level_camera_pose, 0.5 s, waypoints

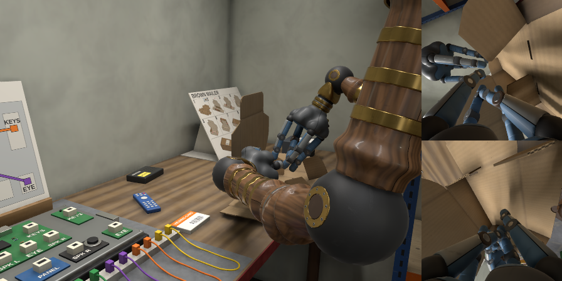R 238 300 1097, -51 86 2, 1 3 -100, 0, tips 0 26 161, 35 7 191, -1 35 190, -32 4 190. L 170 315 1017, 44 22 87, 25 90 -36, 0, tips 0 -26 162, 32 -6 189, -1 -34 190, -31 -7 189. Base. Camera 401, 0 22 98, 100 -1 0
R560575524449586502501503400000t500500500i500500500m500500500r500500500 L543579504544522587525590464000t500500500i500500500m500500500r500500500 B500500500

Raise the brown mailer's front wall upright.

R571573515442578523468504405000t500502499i497499499m500498500 L542581504545521587528589464000t500499499m500501500r474525502
